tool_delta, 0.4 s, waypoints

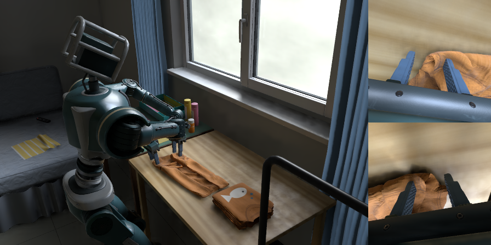R -204 911 1495, 14 99 9, -57 1 82, 51. L -84 914 1568, -5 99 -12, 54 -7 -84, 51. Base. Camera 1674, -2 42 91, 100 5 0

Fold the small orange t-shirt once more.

R500500503 L500500503 B500500500
